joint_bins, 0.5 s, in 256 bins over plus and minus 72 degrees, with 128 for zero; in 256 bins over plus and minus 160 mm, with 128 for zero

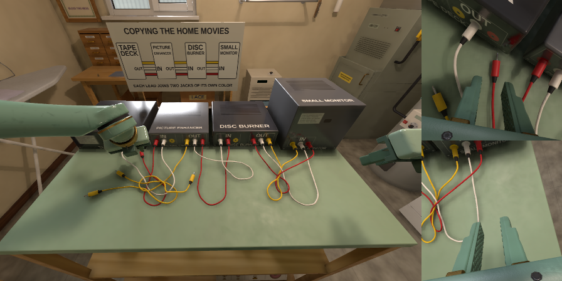R joints 135 90 -109 134 113 -99 74, 427 -378 174, 45 -1 -89, 0 -100 1, 22. L joints 117 44 -119 110 -140 83 -109, 570 256 66, 45 19 -87, 37 -93 -1, 26. Torso joints 271. Base. Head 0 41. Camera 178 0 453, 75 0 -66, 0 -100 0

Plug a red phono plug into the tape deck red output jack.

128 128 128 128 128 128 128 52 119 120 130 108 136 125 127 51 128 128 128 128 128 128
